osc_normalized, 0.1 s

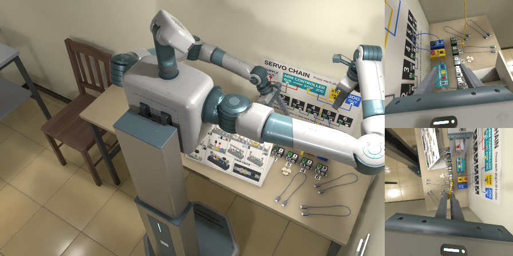R 418 -509 501, 5 17 -98, 97 -24 0, 11. L 510 -283 215, 0 -57 -82, -100 0 0, 73. Base. Camera -666 -629 1528, 52 40 -75, 53 -84 -8

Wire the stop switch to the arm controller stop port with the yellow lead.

[0.071, 0.115, 0.071, 0.064, -0.011, 0.075, 1.00, -0.030, -0.003, 0.009, 0.000, 0.000, 0.000, -0.40, 0.000, 0.000, 0.000]
